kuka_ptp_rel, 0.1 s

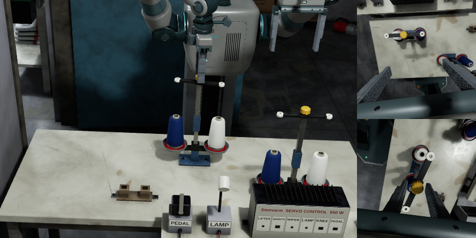R joints 154 21 -140 111 -36 65 138, 497 -143 359, 0 0 -100, 100 2 0, 44. L joints 130 12 -102 48 -58 113 -140, 657 123 538, 0 0 -100, 0 -100 0, 128. Torso joints 587. Base. Camera 2170 -398 1169, -86 10 -50, 9 100 4

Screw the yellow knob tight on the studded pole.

R: PTP_REL {A1 -2.35, A2 1.82, A3 3.73, A4 -0.06, A5 -2.61, A6 2.49, A7 -9.03}
L: PTP_REL {A1 0.03, A2 0.14, A3 0.02, A4 0.20, A5 0.02, A6 -0.05, A7 0.08}
